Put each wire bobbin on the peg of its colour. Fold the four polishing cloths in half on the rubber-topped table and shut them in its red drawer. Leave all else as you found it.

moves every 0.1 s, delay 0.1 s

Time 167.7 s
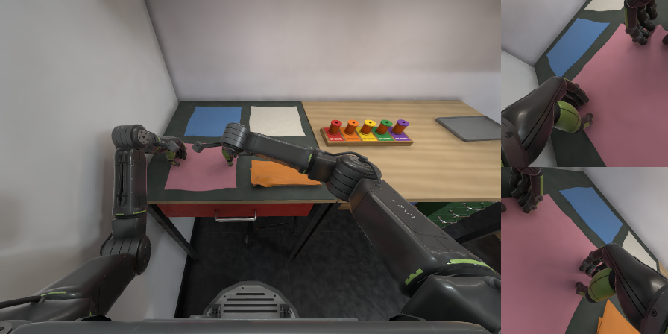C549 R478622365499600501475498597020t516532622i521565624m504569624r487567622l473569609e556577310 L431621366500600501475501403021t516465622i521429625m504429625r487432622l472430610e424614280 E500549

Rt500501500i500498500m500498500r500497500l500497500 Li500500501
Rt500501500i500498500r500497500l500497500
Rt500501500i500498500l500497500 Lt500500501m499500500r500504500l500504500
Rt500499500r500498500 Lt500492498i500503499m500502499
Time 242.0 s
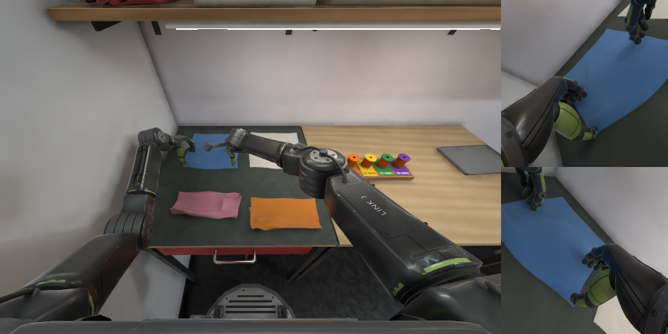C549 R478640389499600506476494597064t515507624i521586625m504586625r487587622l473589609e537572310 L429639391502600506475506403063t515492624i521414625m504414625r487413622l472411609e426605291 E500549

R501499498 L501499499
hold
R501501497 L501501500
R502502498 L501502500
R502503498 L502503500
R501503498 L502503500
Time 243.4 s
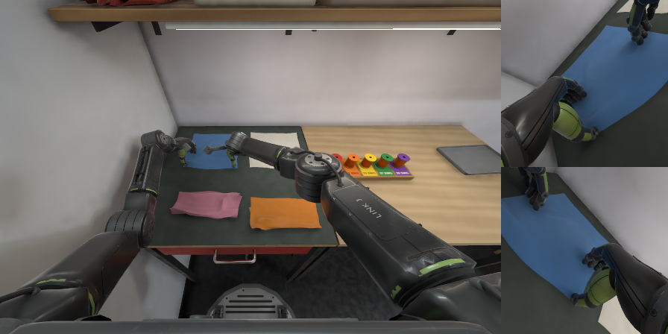C549 R477644389499600506475494597063t515508624i521586625m504586625r487587622l473589609e535574309 L429643392502600506475506403064t515493624i521414625m504414625r487413622l472411609e427604292 E500549

L501502499t500499501
hold
Rt501501500r500496500l500495500 Lt501500500i500501500r500503500l500503500
Rt501506500i500497500m500498500r500494500l500494500 Lt500496500i500503500m500501500r500506500l500506500
Rt500501500i500499500m501500500r500498500l500498500 Lt500497500i500502500m500502500r500502500l500501500
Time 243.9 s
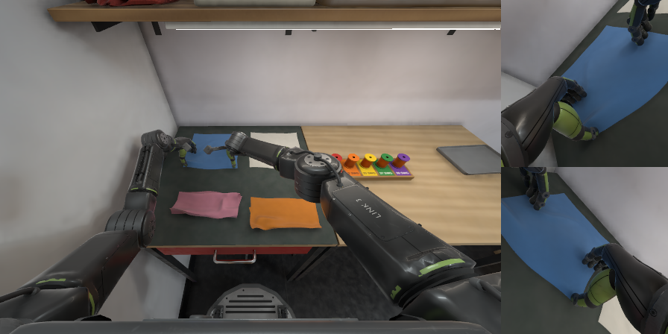C549 R477644389499600506475494597063t515508624i521586625m504586625r487586622l473588609e535574309 L429643393502600506475506403065t515494625i521414625m504414625r487414622l473412610e427604292 E500549

Rt501507500i500497500m500498500r500497500l500498500 Lt500496500i500503500r500505500l500503499
Rt501501500i500500499r500503500l500503500 Lt500497500i500500501m500501500r500498500l500497500
Ri500500499 Lt501495500i500503500m500501500r500504500l500504500
Rt501501500i500499500r500499500l500499500 Lt500496500i500501500m500502500r500499500l500499500
Rt501506500i500497501m500499500r500494500l500494500 Lt501495500i500503500m500501500r500504500l500505500
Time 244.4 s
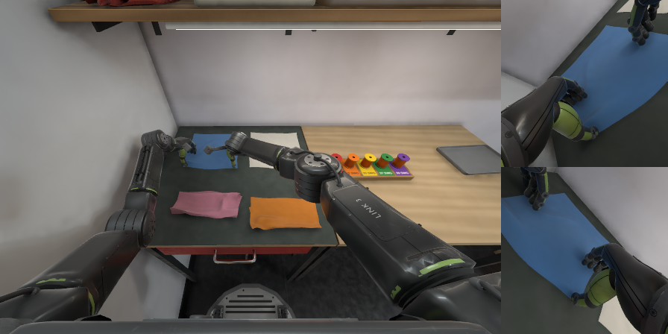C549 R477644389499600506475494597060t514509624i521584625m504584625r487584622l473586609e535574309 L429643393501600506475506403062t515493624i521417626m504416625r487418622l472415610e427604293 E500549

Rt501502500i500499501m501500500r500498500l500498500 Lt501489500i500505500m500503500r500503500
Rt501507500i500497500m500498500r500496500l500497500 Lt501483499i500508500m500504500r500504500l500504500
Rt501504500m500496500r500501500l500501500 Li500507499m500504499r500503500
Rt501506500m500499500r500497500l500497500 Lt501483498i500506499m500505499r500504500l500504500
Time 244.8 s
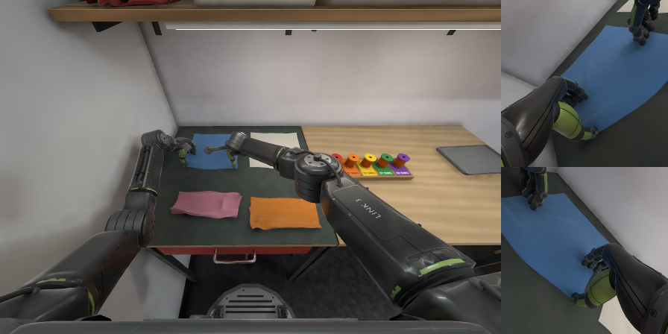C549 R477644389499600506475494597059t514509624i521582626m504584625r487580622l473582609e535574309 L429643393501600505475505403055t515491624i521423625m504419625r487422622l472420610e427604293 E500549

Rt501504500m500498500r500502500l500501500 Lt500501500i500494500m500499500r500497500l500497500
Rt501507500i500497500r500496500l500496500 Lt500505501
Rt501504500i500499500m500499500r500497500l500497500 Lt500507501r500495500
Rt501510500i500496500m500498500r500496500l500496500 Lt500507500i500498500
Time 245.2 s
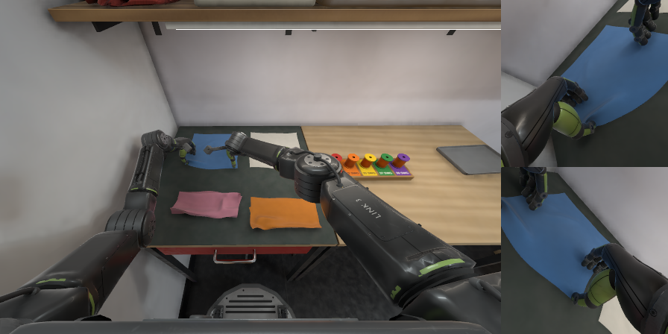C549 R477644389499600506475494597056t514509624i521579625m504581625r487579622l473581609e535574309 L429643393502600506475506403046t515482624i521422625m504420625r487421622l472419610e427604293 E500549

Rt501505500i500502500m500499500r500504500l500504500 Lt500507500
R501499499500500500500 L501499499t501507500
Rt501506500 Lt501507500
Rt501505501 Lt501506500
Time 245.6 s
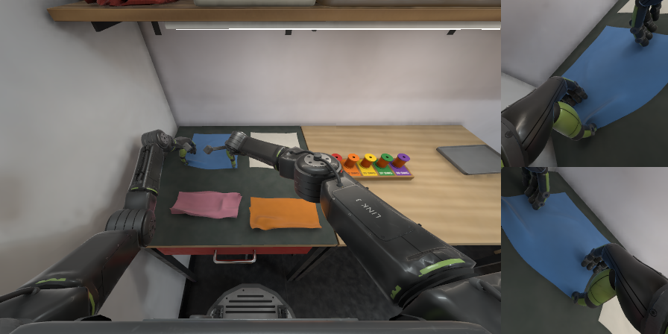C549 R477644388499600505475495597054t514511624i521579625m504580625r487579622l473581610e535574309 L430643393502600506475506403052t515486624i521420625m504419625r487419622l472418610e427604292 E500549

Lt500504500
Rt501505500
Rt502505500 Lt500501500
L500499499
Lt500500501l500499500
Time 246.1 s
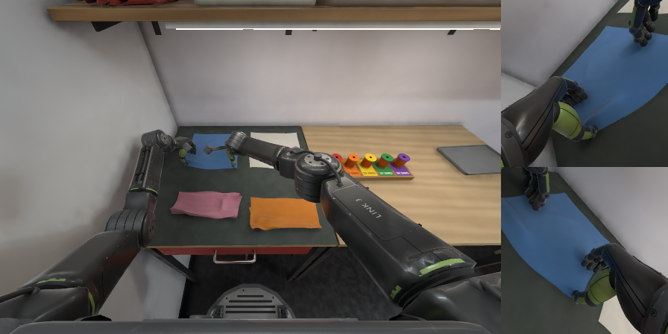C549 R477644388499600505475495597052t515513625i521580625m504580625r487581622l473582610e535574309 L430643393502600506475506403055t515490624i521420625m504419625r487419622l472418610e427604292 E500549

R501501499501501501500 L500501498t500500501
R501502499502501501500 L500502498t500499500
Lt500499500
hold
hold
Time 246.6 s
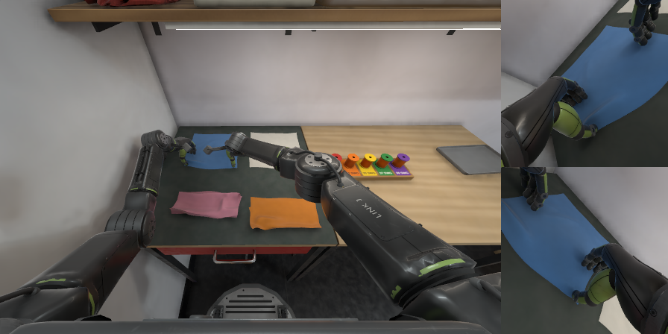C549 R477643389498600506476494597052t515513625i521580625m504580625r487581622l473582610e535574309 L429643393502600506475506403054t515488624i521420625m504419625r487419622l472417610e427604293 E500549

Rt501504499i500499500m500499500r500494500l500494500 Lt500498500i500501500r500506500l500506500
Rt501508499i500496500m500498500 Lt500493499i500504500m500501500
Rt501503500i500499500m500499500 Lt499498500i500501500m500501500
Rt501509500i500496500m500498500r500497500 Lt500492499i500503500m500502500
Rt501502500i500501500m499500500r500503500l500504500 Lt499497500i500501500m500501500r500502500l500502500
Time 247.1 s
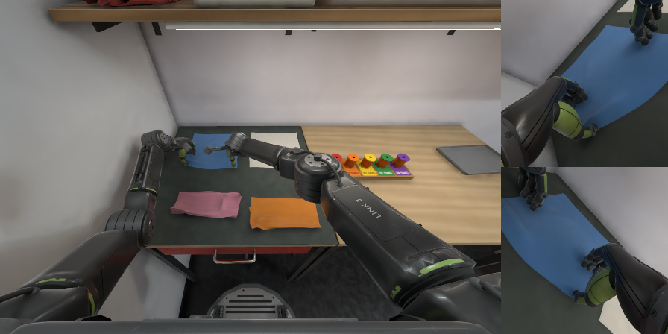C549 R477644389498600506476494597049t514514624i521578625m504579625r487575622l473577610e535574309 L429643393501600505475506403051t516487624i521422625m504420625r487425622l472422610e427604293 E500549

Rm499500500r500504500 Lt500491500i500504500m500502500
Rt501504500i500499500m500499500r500497500l500497500 Lt499498500i500501500m500500501
Rt501509500i500496500m501498500 Lt500492500i500503500m500502500r500501500l500501500
Rt501503500i500499500m501499500r500495500 Lt499497500i500501500m500501500r500501500l500502500
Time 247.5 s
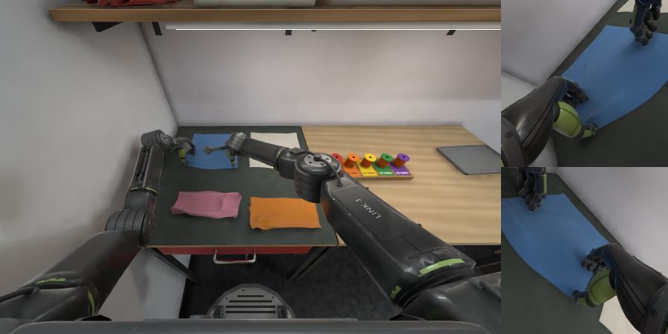C549 R477644389498600506476494597049t514513624i521577625m504578625r487575622l473577610e535574309 L429643393501600505475505403049t516487624i521425625m504421625r487426622l472424610e427604293 E500549

Rt502509500i500497500m500498500 Lt500491499i500504499m500502499r500502500
Rt502504500i500499500m500499500r500498500l500498500 Lt499497500i500501500r500502500l500502500
R502502500t502509499i500496500m500498500 Lt500492499i500502500m500502500
Rt501502500i501500500r500503500l500503500 Lt500496500i500499501m500500501r500501500
Rt501508500i500498500r500499500l500498500 Lt500491499i500502500m500501500l500501500
